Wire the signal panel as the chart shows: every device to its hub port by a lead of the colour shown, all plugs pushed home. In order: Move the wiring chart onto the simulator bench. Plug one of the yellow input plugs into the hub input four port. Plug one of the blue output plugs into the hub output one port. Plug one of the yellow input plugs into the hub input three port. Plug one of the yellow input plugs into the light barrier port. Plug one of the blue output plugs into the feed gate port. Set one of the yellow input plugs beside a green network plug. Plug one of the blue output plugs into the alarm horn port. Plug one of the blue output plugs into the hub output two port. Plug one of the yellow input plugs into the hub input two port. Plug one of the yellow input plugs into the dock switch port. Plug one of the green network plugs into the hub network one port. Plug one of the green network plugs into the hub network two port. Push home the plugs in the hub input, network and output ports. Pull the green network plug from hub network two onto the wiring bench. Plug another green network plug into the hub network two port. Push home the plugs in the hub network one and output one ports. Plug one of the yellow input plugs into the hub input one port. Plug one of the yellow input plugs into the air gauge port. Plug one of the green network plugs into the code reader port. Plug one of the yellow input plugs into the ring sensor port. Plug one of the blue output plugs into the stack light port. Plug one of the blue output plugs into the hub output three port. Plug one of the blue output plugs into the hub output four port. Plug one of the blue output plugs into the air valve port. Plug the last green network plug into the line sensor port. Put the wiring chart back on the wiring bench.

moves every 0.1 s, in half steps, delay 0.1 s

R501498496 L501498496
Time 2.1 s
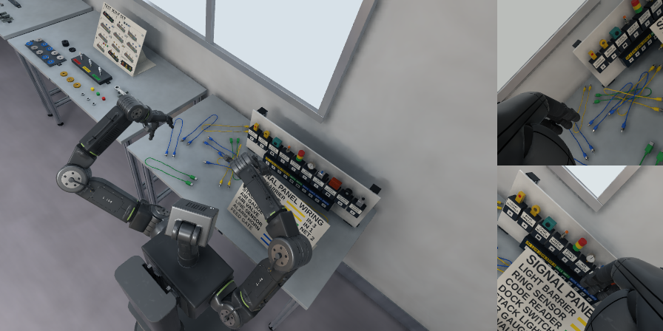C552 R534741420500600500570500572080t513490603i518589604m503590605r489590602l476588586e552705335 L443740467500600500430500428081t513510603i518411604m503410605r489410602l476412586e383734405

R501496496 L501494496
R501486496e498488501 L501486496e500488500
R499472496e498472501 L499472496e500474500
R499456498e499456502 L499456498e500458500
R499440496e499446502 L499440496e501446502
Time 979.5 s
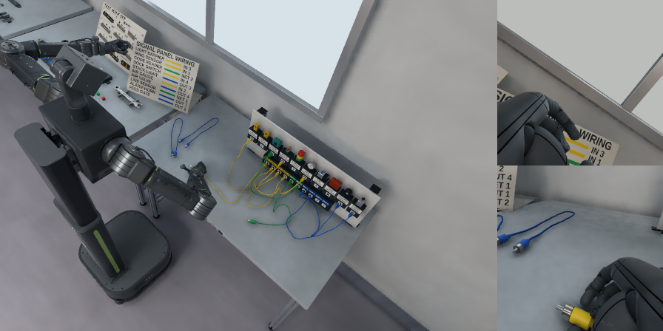C552 R470847502456581540562495578013t514521590i514558591m506536563r492534555l482533550e486771405 L383749606596526487486500401015t514479590i514441592m505463562r491466555l482467550e284723540

hold
Rt500502501i500497500
Rt500504501i501495500
hold
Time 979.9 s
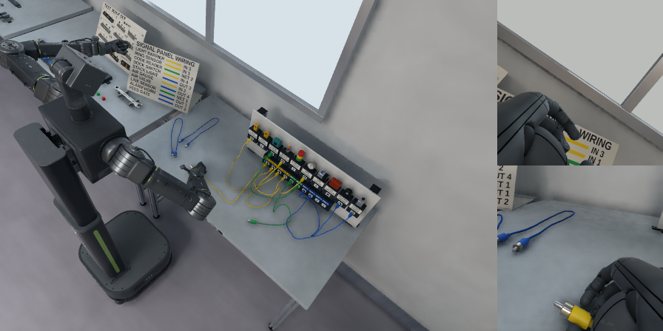C552 R470847502457581540562495578012t515522590i514557591m506536562r492534555l482533550e486772406 L383749606596526487486500401015t514479590i514441592m505463562r491466555l482467550e284723540

Rt499503500i500495500
Rt499502500i500495500
Rt499502500i501495500
Rt499497500i501495500
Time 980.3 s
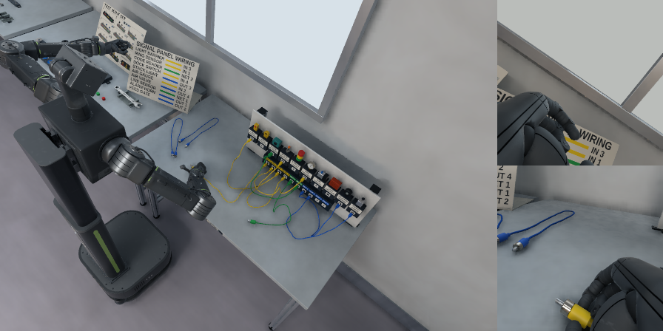C552 R470847502457581540562495578005t516525590i515550592m506536563r492534555l482533550e486772406 L383750606596526487486500401015t514479590i514441592m505463562r491466555l482467550e284723540

Ri500497500
Rt499503499i500497498m500500499
Rt499509498i501494496m500500497r500500498l500500498
Rt500512496i502492494
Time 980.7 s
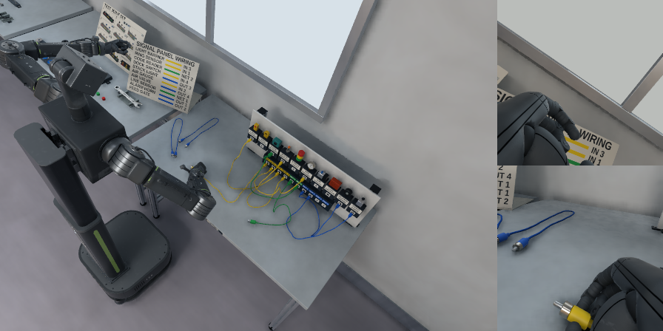C552 R470847502457581540562495578005t516524590i515547591m506536562r492534555l482533550e486772406 L383750606596526487486500401015t514479590i514441592m505463562r491466555l482467550e284723540

Ri502492495m500500497r500500497l501500498
Rt500510496m500500497l501501498
Ri501491496r500500498
Rm500500497r500500498l500500498
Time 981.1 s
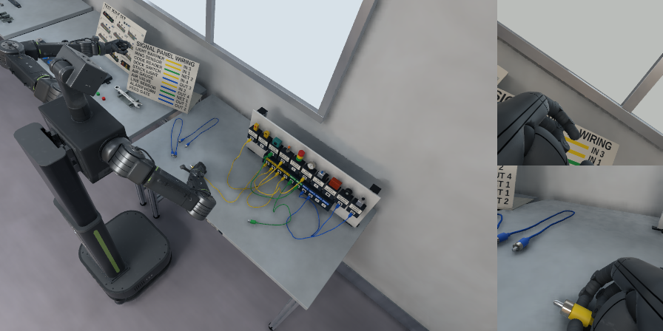C552 R470847502457581540562495578002t515527589i517547591m506536558r492534552l483533547e486772406 L383750606596526487486500401015t514479590i514441592m505463562r491466555l482467550e284723540

Rr500500498l500500498
hold
Rt500510496m500500498r500500498l500500498
hold
R500500497
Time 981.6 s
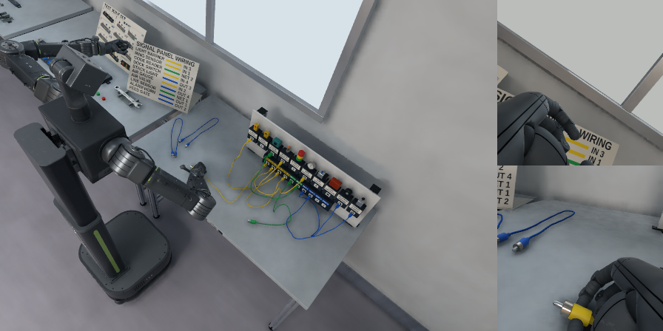C552 R470847502457581540562495578002t515527589i517548591m506536555r492534549l482533544e486772406 L383750606596526487486500401015t514479590i514441592m505463562r491466555l482467550e284723540

R500486497i501490494m500501499r500501499l500501499
R504466496
R518434490t501508497i500491496m500501499r500501499
R533410483500504500500t501505498i500494497m500501499l500501499
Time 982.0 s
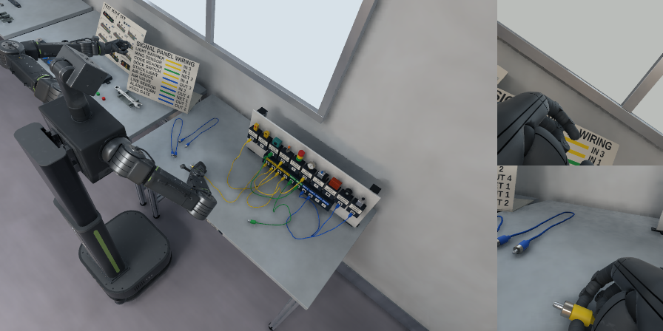C552 R470845502457581540562495578002t514527590i517548591m506537553r492534548l482534543e486771405 L383750606596526487486500401015t514479590i514441592m505463562r491466555l482467550e284723540

R545408478496516504500t501505499i500494498r499501499
R552418474491528508500t501506498i501493497e525424477
R557434473488538511500t501508497i501492496r500501499e519432480
R561444472487544512500t502509496i502491495
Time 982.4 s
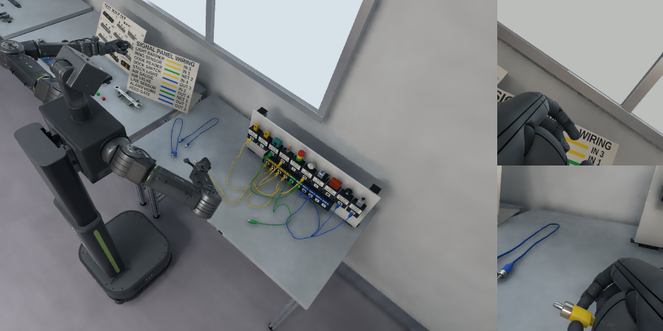C552 R477832499459581542569498572003t514526590i515547592m506538553r491535547l482535542e491760402 L383749606596526487486500401015t514479590i514441592m505463562r491466555l482467550e284723540

R564448472487546512500t502510496r500501500
R564450472488548514500t502511495i502490494
R562450470488548514500t501510496i501491495
R562450470489548515500t501511495i501490494
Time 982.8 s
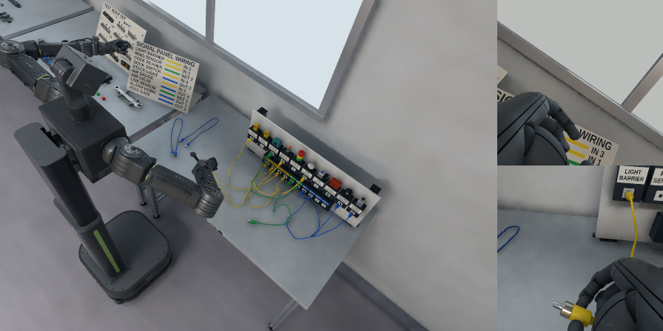C552 R486824495464581546584507554003t514527590i517547592m506538553r492536547l482535542e492751398 L383750606596526487486500401015t514479590i514441592m505463562r491466555l482467550e284723540

R562450470489546515500
R564450472491546517500
R564450472492548518500
R562450473492548518500t502509496i502491495
